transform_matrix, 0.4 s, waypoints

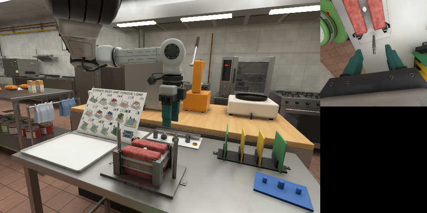R 623 -32 229, 0 0 -100, 100 5 0, 56. Base. Camera 130 -264 400, 85 48 -22, 49 -87 3
matrix: -0.046 0.999 0.004 0.623 0.999 0.046 -0.003 -0.032 -0.004 0.004 -1.000 0.229; gripper: 0.056
base: 0.000 0.000 0.000

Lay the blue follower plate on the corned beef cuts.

matrix: -0.046 0.999 0.005 0.623 0.999 0.046 -0.004 -0.032 -0.004 0.005 -1.000 0.229
base: 0.048 -0.079 -0.072
